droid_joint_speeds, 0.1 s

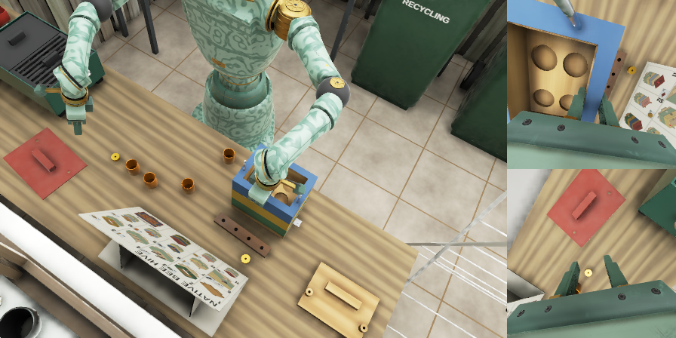R joints 104 9 -86 46 110 -111 116, 699 -143 179, 19 -18 -97, -68 -73 0, 46. L joints 108 55 -92 66 -125 114 63, 591 456 178, 0 -1 -100, 100 -1 0, 24. Torso joints 226. Base. Camera 1005 608 1175, -42 -20 -88, -53 84 7

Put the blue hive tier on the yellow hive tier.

[-0.01, -0.02, 0.00, -0.04, -0.01, 0.01, -0.03, 0.59, 0.00, -0.02, 0.00, -0.03, 0.00, 0.00, -0.01, 0.64, 0.000, 0.000, 0.000, 0.00]
